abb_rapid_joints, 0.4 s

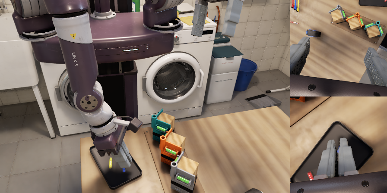R joints -26 32 57 82 -68 -15 -156, 376 21 899, 12 32 -94, 94 -34 1, 8. L joints 35 -15 4 143 39 42 42, 304 245 1227, 40 -23 -88, -89 -31 -33, 94. Torso joints 844. Camera 818 3 1434, -80 13 -58, 17 99 0
T_ROB_R: MoveAbsJ [-25.7,31.7,56.8,82.4,-67.6,-14.6,-155.8], vmax, fine, tool0;
T_ROB_R: g_MoveTo 8.1;
T_ROB_L: MoveAbsJ [35.2,-14.7,4.2,143.1,39.4,42.0,41.9], vmax, fine, tool0;
T_ROB_L: g_MoveTo 94.0;
Set_torso [843.7];

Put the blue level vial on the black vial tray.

T_ROB_R: MoveAbsJ [-25.7,31.4,56.7,82.8,-67.7,-14.5,-155.7], vmax, fine, tool0;
T_ROB_R: g_MoveTo 26.1;
